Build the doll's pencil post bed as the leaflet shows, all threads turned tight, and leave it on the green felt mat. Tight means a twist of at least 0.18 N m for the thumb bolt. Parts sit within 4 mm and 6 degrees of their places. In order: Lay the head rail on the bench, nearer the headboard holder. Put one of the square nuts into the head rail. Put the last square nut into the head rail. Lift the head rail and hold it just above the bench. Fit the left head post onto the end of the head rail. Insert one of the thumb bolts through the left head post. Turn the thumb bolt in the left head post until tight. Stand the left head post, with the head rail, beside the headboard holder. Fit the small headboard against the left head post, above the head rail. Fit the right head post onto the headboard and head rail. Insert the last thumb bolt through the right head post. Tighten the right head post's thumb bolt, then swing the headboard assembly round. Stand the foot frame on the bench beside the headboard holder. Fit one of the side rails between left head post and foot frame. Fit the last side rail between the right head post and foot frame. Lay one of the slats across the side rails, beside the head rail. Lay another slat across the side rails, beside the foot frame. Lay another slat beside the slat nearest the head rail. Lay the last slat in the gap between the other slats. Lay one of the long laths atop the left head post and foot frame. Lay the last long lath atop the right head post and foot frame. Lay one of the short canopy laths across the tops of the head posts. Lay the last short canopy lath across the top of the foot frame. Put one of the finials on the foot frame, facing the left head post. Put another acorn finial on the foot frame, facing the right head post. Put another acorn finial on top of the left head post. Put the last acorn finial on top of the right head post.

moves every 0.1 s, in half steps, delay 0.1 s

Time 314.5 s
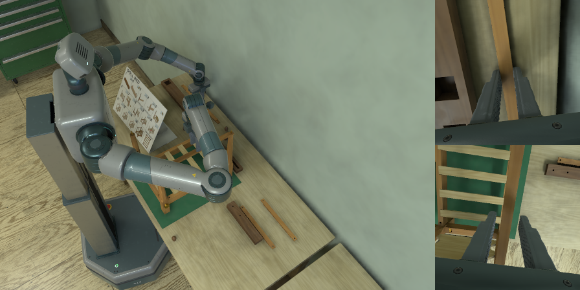C553 R477820487500600499556499417036e498766407 L473920645500600500579500561019e401807636

hold
R505500487500506500506 L498482498
R515500471500512500500 L498464496502502500500
R529504451500524500500 L495432487502508500500
R542506432500532498500e475502419 L489406475500516500500
R552512413500540498500e464502404 L481384456500528500500
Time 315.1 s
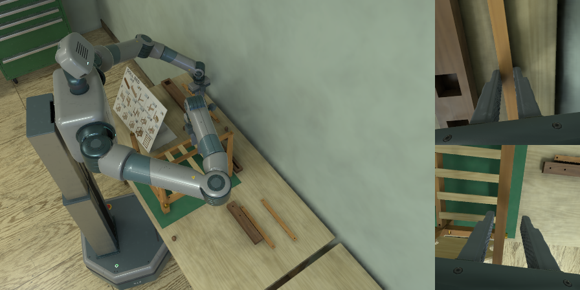C553 R479820484500600499551499414042e497766402 L473916645500600500580500560019e399804637

R559518402500546498500 L472376439500538500500
R563524398500550500500 L468372428498544502500
R566534396500552500500 L466372424498548502500
R567546399500552500500 L466374422498550502500
